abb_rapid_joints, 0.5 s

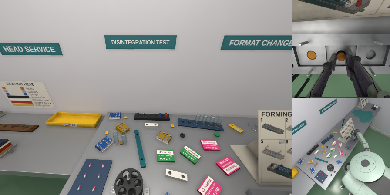R joints 104 98 -86 79 -83 95 -31, 480 -537 44, 0 0 -100, 10 -100 0, 22. Torso joints 605. Base. Camera 245 15 541, 86 14 -49, 16 -99 0
MoveAbsJ [104.5,97.5,-86.3,78.8,-83.2,95.2,-30.6], vmax, fine, tool0;
g_MoveTo 22.5;
Set_torso [605.4];
Set_base [0.0,0.0,0.0];

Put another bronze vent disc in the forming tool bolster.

MoveAbsJ [104.5,97.3,-86.5,78.9,-83.4,95.0,-30.6], vmax, fine, tool0;
g_MoveTo 20.5;
Set_base [0.1,-0.2,0.0];
